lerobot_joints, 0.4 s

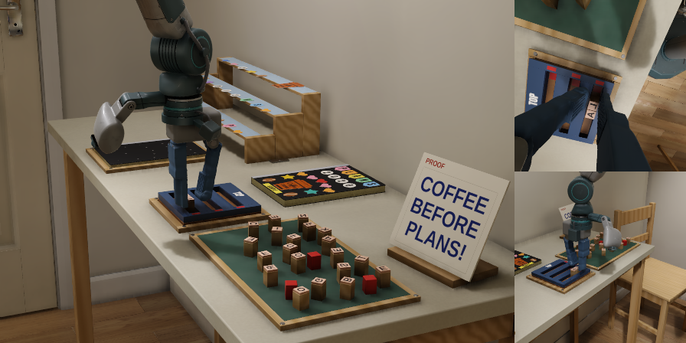R joints -14 55 93 0 32 -57, 606 138 35, 0 0 -100, -95 33 0, 21. Torso joints 266. Camera -233 -922 502, 66 69 -30, 73 -69 0
{"j1.pos": -13.5, "j2.pos": 55.2, "j3.pos": 92.8, "j4.pos": -0.1, "j5.pos": 31.8, "j6.pos": -57.3, "grip.pos": 23, "t1.pos": 265.6}

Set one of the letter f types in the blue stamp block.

{"j1.pos": -10.4, "j2.pos": 52.9, "j3.pos": 92.5, "j4.pos": 0.0, "j5.pos": 34.4, "j6.pos": -60.5, "grip.pos": 23, "t1.pos": 265.6}
